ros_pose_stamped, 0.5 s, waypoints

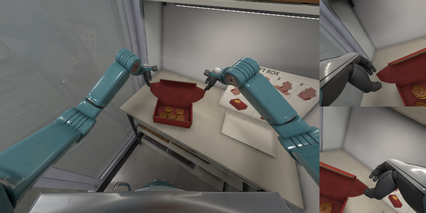R 569 -248 1045, 23 17 -96, 90 -40 14, 34, tips 15 23 124, 21 71 126, 4 71 125. L 618 58 1031, 7 -22 -97, -100 -4 -7, 34, tips 15 -23 125, 21 -71 126, 4 -71 125. Base. Head 0 50. Camera 130 0 1402, 64 0 -77, 0 -100 0
right_pose: {position: {x: 0.5690, y: -0.2481, z: 1.0446}, orientation: {x: -0.824, y: -0.547, z: -0.146, w: 0.009}}
right_gripper: {position: 0.0335}
right_thumb: {thumb_x: 0.0148, thumb_y: 0.0226, thumb_z: 0.1244}
right_index: {index_x: 0.0214, index_y: 0.0710, index_z: 0.1257}
right_middle: {middle_x: 0.0039, middle_y: 0.0713, middle_z: 0.1251}
left_pose: {position: {x: 0.6179, y: 0.0576, z: 1.0305}, orientation: {x: 0.714, y: -0.690, z: 0.104, w: 0.055}}
left_gripper: {position: 0.0338}
left_thumb: {thumb_x: 0.0147, thumb_y: -0.0225, thumb_z: 0.1247}
left_index: {index_x: 0.0211, index_y: -0.0714, index_z: 0.1257}
left_middle: {middle_x: 0.0041, middle_y: -0.0712, middle_z: 0.1253}
base: {forward: 0.0000, left: 0.0000, turn_left: 0.000}
head: {pan: -0.001, tilt: 0.881}

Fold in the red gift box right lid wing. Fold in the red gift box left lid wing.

right_pose: {position: {x: 0.5788, y: -0.2562, z: 1.0404}, orientation: {x: -0.839, y: -0.532, z: -0.111, w: 0.031}}
right_gripper: {position: 0.0338}
right_thumb: {thumb_x: 0.0150, thumb_y: 0.0232, thumb_z: 0.1245}
right_index: {index_x: 0.0214, index_y: 0.0711, index_z: 0.1257}
right_middle: {middle_x: 0.0039, middle_y: 0.0715, middle_z: 0.1256}
left_pose: {position: {x: 0.6368, y: 0.0604, z: 1.0418}, orientation: {x: 0.722, y: -0.683, z: 0.101, w: 0.046}}
left_thumb: {thumb_x: 0.0148, thumb_y: -0.0223, thumb_z: 0.1247}
left_index: {index_x: 0.0210, index_y: -0.0717, index_z: 0.1256}
base: {forward: 0.0000, left: 0.0002, turn_left: 0.000}
